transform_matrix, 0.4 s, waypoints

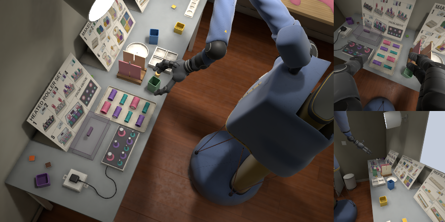R 536 286 311, 55 43 -71, 61 -79 -1, 107, tips 0 -70 177, 15 60 178, -15 60 178. Base. Camera 70 1019 1680, 21 -41 -89, -78 -62 10
matrix: 0.570 0.610 0.551 0.536 0.431 -0.792 0.431 0.286 0.700 -0.008 -0.715 0.311; gripper: 0.107; thumb: 0.000 -0.070 0.177; index: 0.015 0.060 0.178; middle: -0.015 0.060 0.178
base: 0.000 0.000 0.000

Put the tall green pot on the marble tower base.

matrix: 0.740 0.366 0.564 0.571 0.288 -0.931 0.225 0.219 0.607 -0.004 -0.794 0.236; gripper: 0.076; thumb: 0.000 -0.055 0.177; index: 0.015 0.041 0.178; middle: -0.015 0.041 0.178
